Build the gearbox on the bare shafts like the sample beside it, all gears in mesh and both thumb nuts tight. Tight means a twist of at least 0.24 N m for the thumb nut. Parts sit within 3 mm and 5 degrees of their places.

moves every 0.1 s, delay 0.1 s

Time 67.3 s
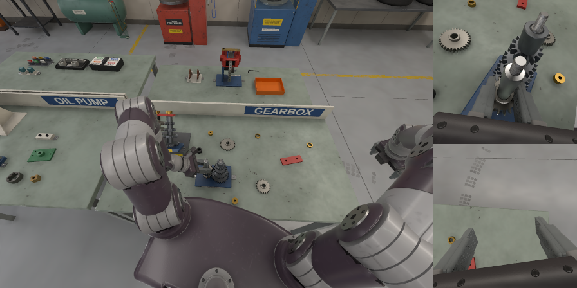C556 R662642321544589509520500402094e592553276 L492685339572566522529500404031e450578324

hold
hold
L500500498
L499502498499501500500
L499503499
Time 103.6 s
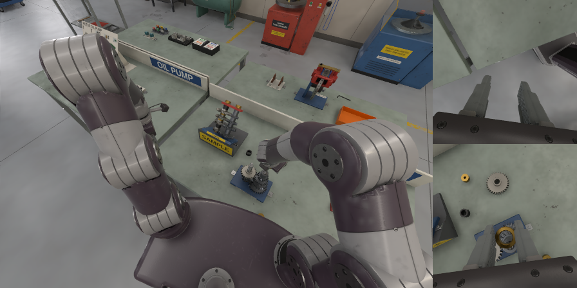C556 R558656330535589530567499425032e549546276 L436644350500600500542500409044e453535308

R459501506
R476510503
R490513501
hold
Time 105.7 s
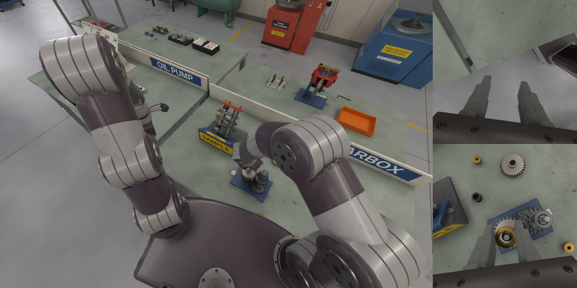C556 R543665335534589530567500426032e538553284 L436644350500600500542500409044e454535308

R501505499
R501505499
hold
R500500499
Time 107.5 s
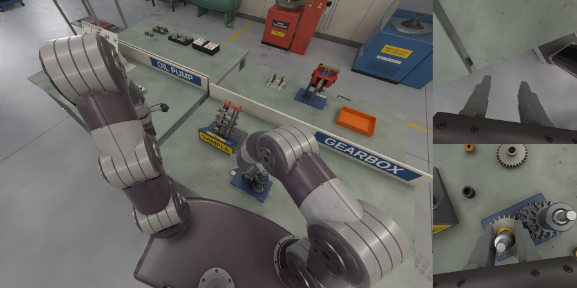C556 R544680335535589530567499426032e535565290 L436644350500600500542500409044e454535308

hold
hold
R500498498
R496489495
R494478493
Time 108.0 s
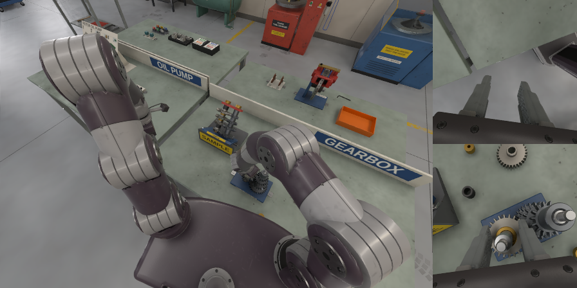C556 R543679334535589530567499426044e535565290 L436644350500600500542500409044e454535308

R497465498
R506459506
R524471518500502500500
R541491528500503500500
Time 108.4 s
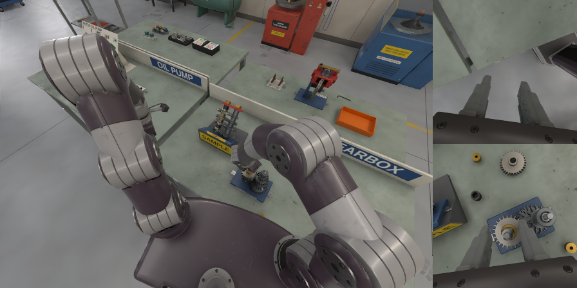C556 R544665336534589531567500426044e537555285 L436644350500600500542500409044e454535308

R550508530500505500500
R553517526500506500512
R552525522501507500500
R549530521501506500500
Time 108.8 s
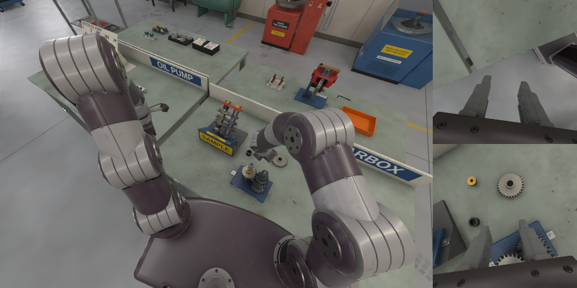C556 R563669347536589527561500421056e547557293 L436644350500600500542500409044e453535307

R546535520501504500500
R544537520501502499500
R537537517501501499500
R529535514
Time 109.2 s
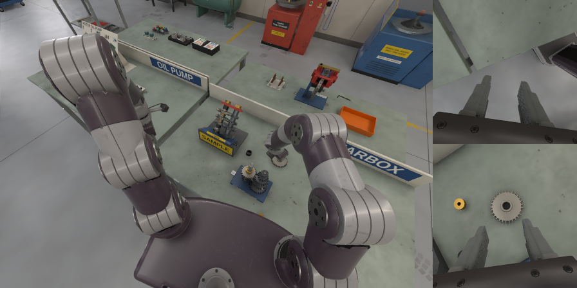C556 R582684356537589525557500418056e557571304 L436644350500600500542500409044e453535307

R518530508
R508523503
R502512500
hold
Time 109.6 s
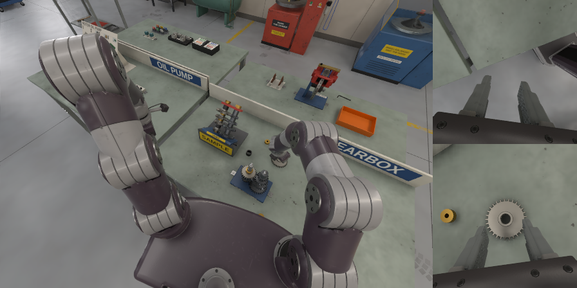C556 R588696359537589526557500418056e562583309 L436644350500600500542500409044e453535307

hold
hold
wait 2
R501500498
R502500498
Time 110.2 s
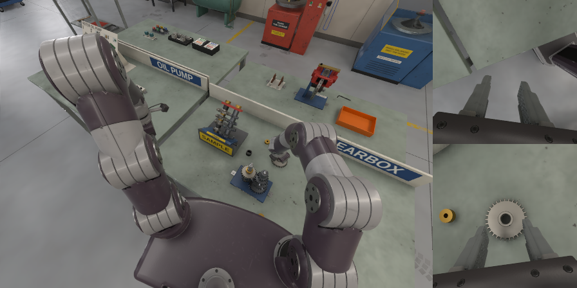C556 R588696359538589526557500418056e562584309 L436644350500600500542500409044e453535307

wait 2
R500499499
hold
R503503501500500500488
R508510505
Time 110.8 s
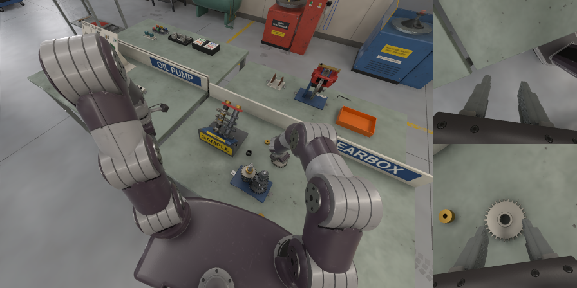C556 R588696359538589526557500418056e562584309 L436644350500600500542500409044e453535307

R513518508
R514524509
R512522507
R506515504
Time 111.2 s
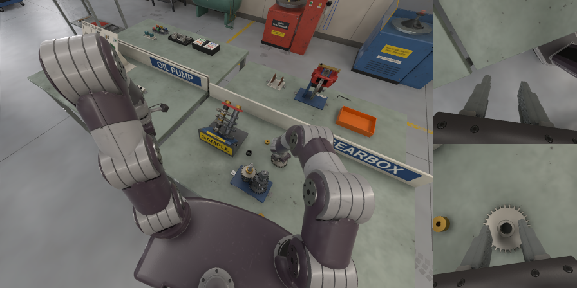C556 R593703362538589526557500418044e565592312 L436644350500600500542500409044e453535307

R502507501
R500502499
hold
hold
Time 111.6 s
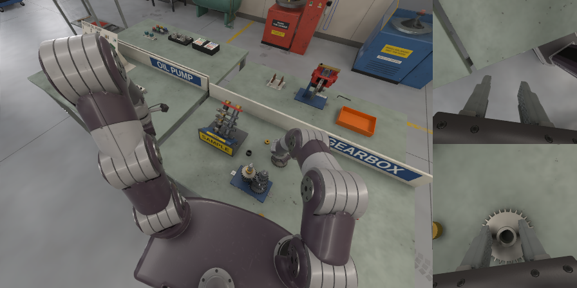C556 R594708363538589526557500418044e566596313 L436644350500600500542500409044e453535307

hold
R501500499500500500460
R500499499500500500460
R500499498500500500460
R500499499500500500490
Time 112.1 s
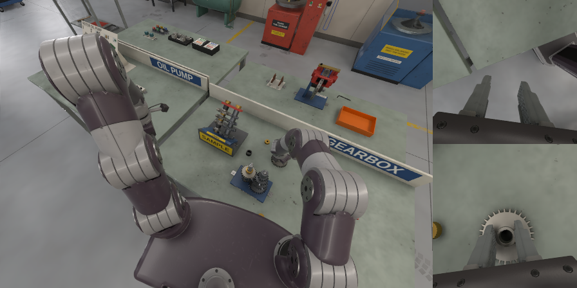C556 R594708363538589526557500418031e566596313 L436644350500600500542500409044e453535307

R500493499500500500490
R500481499500500500490
R494464496
R481449489
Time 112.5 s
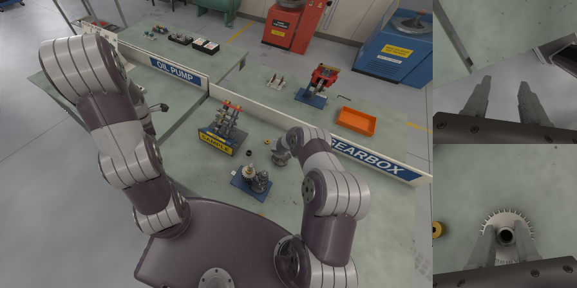C556 R594703362537589526557500418032e566594312 L436644350500600499542500409044e453535307

R470443484
R465443481500501500500
R464446480
R464448480
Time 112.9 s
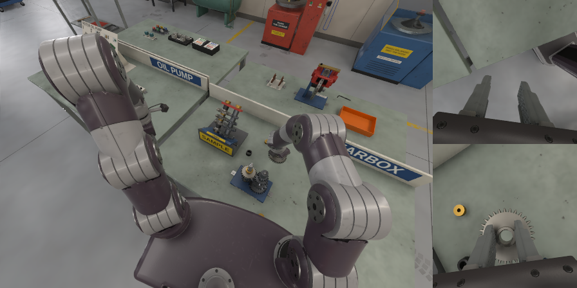C556 R581681357538589526557500418032e559573306 L436644350500600500542500409044e453535307

R463450479
R461450477
R459454474
R456459471
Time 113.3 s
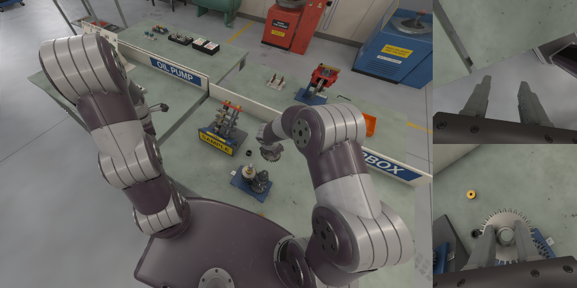C556 R565661348538589526556500417032e550555294 L436644350500600499542500409044e453535307

R455470470
R457484470
R467499476
R481511486
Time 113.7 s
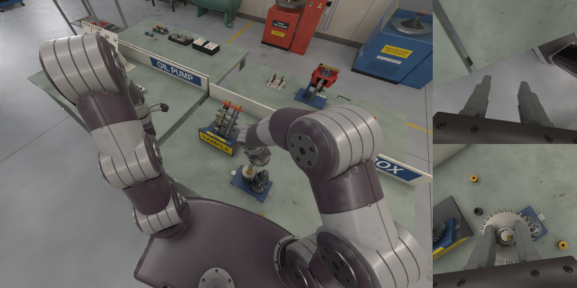C556 R548652337538589526556500417032e542546282 L436644350500600500542500409044e454535308

R492513493
R498507497
hold
hold
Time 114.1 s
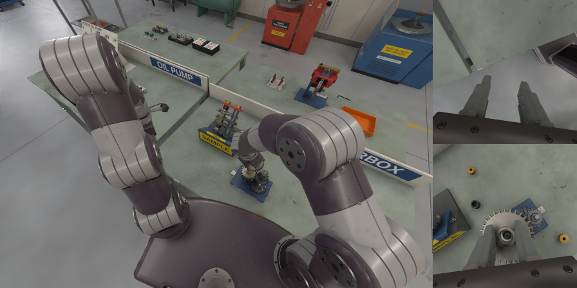C556 R544656334538589525556500417032e539548282 L436644350500600500542500409044e453535307

hold
hold
hold
R500500499500502500500
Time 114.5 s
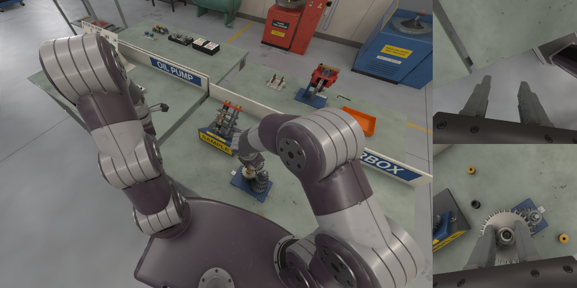C556 R544656334538589525556500417032e539548282 L436644350500600500542500409044e453535308

R499502498500503500500
R499503498500503500500
R499503497501503500500
R500503498501503500500
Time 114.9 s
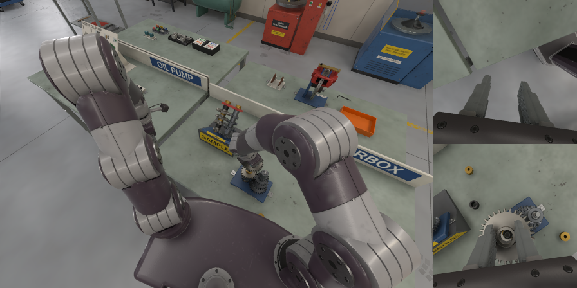C556 R544658334539589524553499415032e538549284 L436644350500600500542500409044e453535308

R500503498
R501504498500501500500
R501504498
R500503499
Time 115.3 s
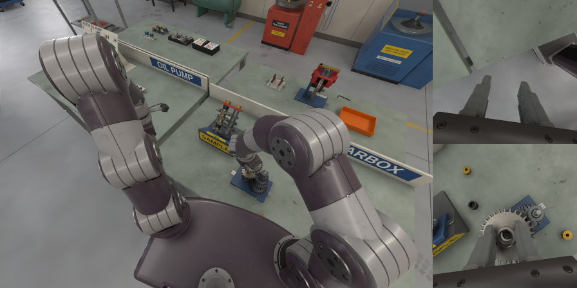C556 R544660334539589523551500414032e537551285 L436644350500600500542500409044e454535307

R500503499
R500503498
R500504498
R500503498
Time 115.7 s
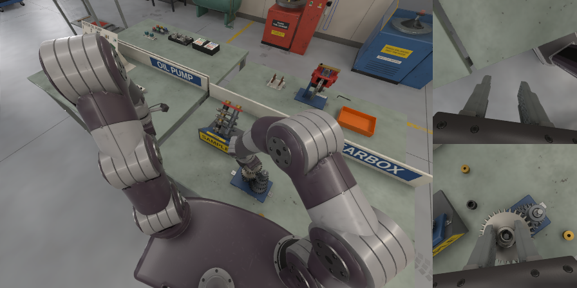C556 R544663334539589523551500414032e536552286 L436644350500600500542500409044e454535307

R501504499
R500504499
R500504499
R500503499
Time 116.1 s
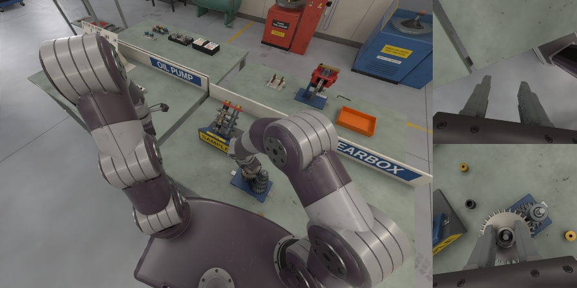C556 R544665334539589523551500414032e536554287 L436644350500600500542500409044e453535308

R500503499
R500503499
R500503499
R500504499
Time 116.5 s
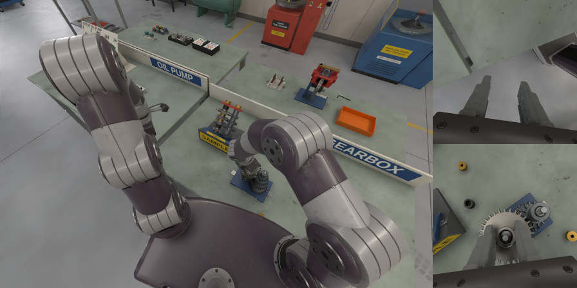C556 R543667334540589523551500414032e535556289 L436644350500600500542500409044e453535308

R500504499
R500504499
R500504499
R500503499
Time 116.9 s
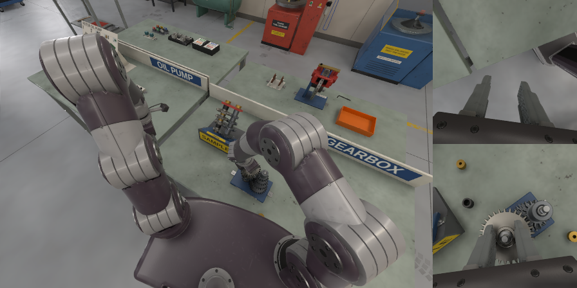C556 R544670334539589523551500414032e535558290 L436644350500600500542500409044e453535308

R500503499
R500504499
R500504499
R500504499
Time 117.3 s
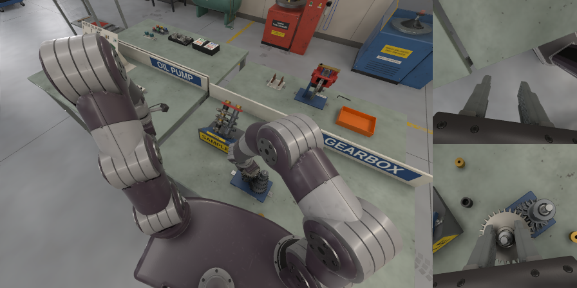C556 R543672334539589523551500414032e534559291 L436644350500600500542500409044e453535308

R500503499
R500501499
hold
hold
R500499499500500501512
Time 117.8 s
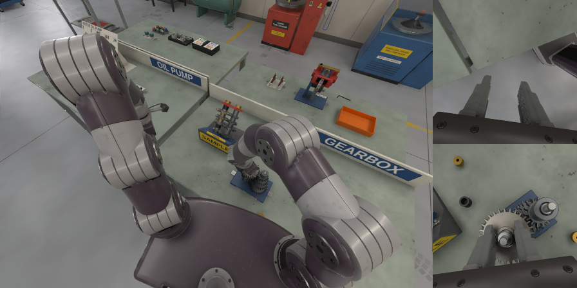C556 R543674334539589523551500414032e534561291 L436644350500600500542500409044e453535308

hold
hold
R501500498
R499495497
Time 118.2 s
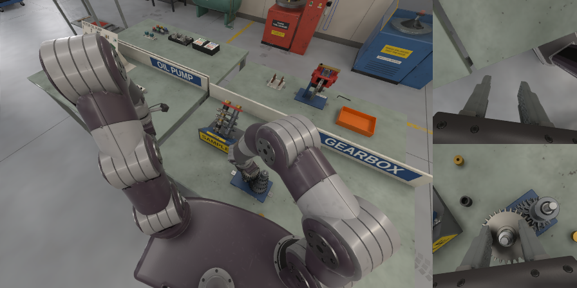C556 R543674334539589523551500414044e534561291 L436644350500600500542500409044e454535308

R495484494
R491471498
R491461506
R496465522500503502500
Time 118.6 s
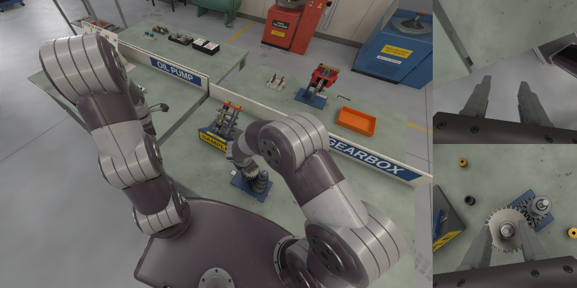C556 R541666334539589523551500414044e534556288 L436644350500600500542500409044e454535308

R506479539500507506500
R515500548500513511500
R520519548499520515500
R520533542499524518512
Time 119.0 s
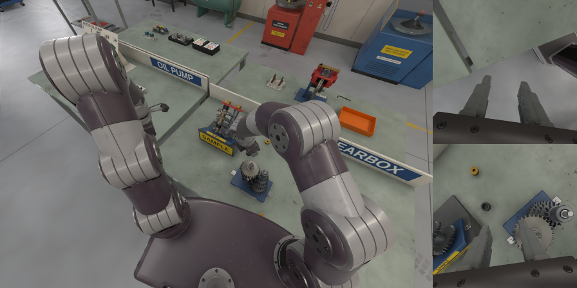C556 R544660350532593518539505408044e539554293 L436644350500600500542500409044e454535308

R518542536498526519500
R513547531497527518500
R507550528496527517500
R502550524496522514500
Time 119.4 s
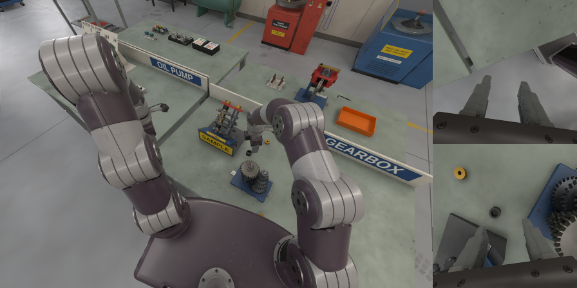C556 R550678365511599505500505400056e548570310 L436644350500600500542500409044e453535307

R499548519497514510500
R498540513499508505500
R499531506
R500519500
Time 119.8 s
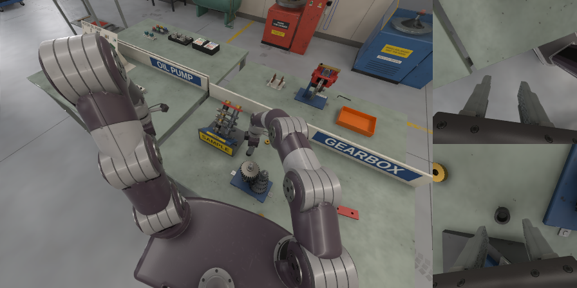C556 R549696372500600499481499402056e552591319 L436644350500600500542500409044e453535307

R501508498
R501501499
hold
hold
R501507500500500500488
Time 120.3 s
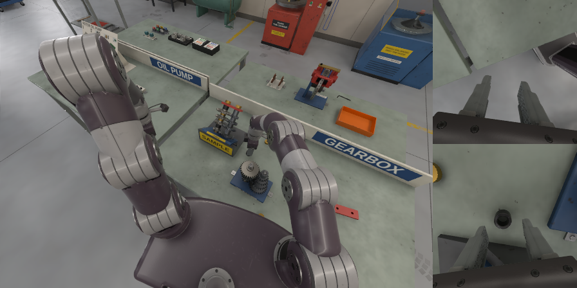C556 R550700372500600500481500402056e552596320 L436644350500600500542500409044e453535307

R502516501
R502523501
R502524501501499500500
R501519499
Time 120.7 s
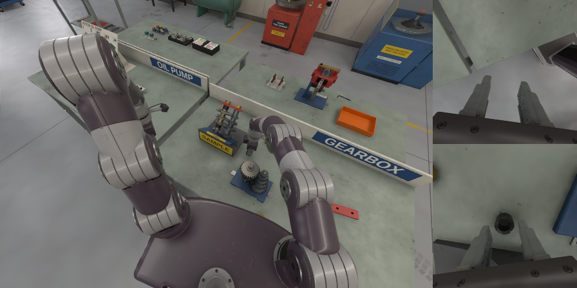C556 R550706373500600499481499402044e552602321 L436644350500600500542500409044e453535307

R501511499
hold
hold
hold
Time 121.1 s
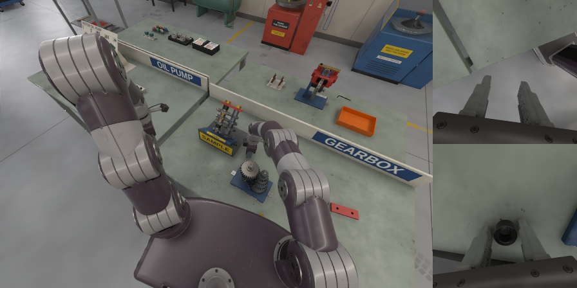C556 R550712373500600500482500402044e552607321 L436644350500600500542500409044e453535307

hold
R500499499500500500460
R500499499500500500460
R500499499500500500464
hold
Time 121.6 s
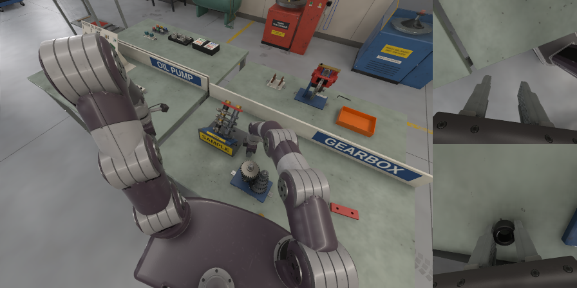C556 R550712373500600500482500402030e552607321 L436644350500600500542500409044e453535307

R501493499
R501481498
R499466495500501500500
R496452487500503500500
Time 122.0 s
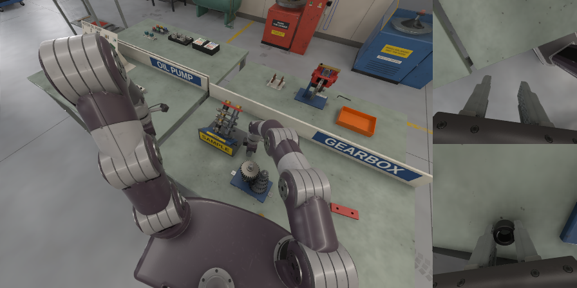C556 R550709373500600500482500402030e552604321 L436644350500600500542500409044e453535307

R494443480500505500500
R494440476499506500500
R494441474498505500500
R493443473499505500500
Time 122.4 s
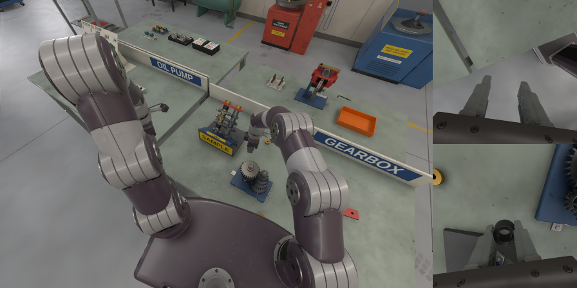C556 R548687367500600501476501403030e551581316 L436644350500600499542500409044e453535307

R492445470499505500500
R492448465499504500500
R491458460498503500500
R489474456
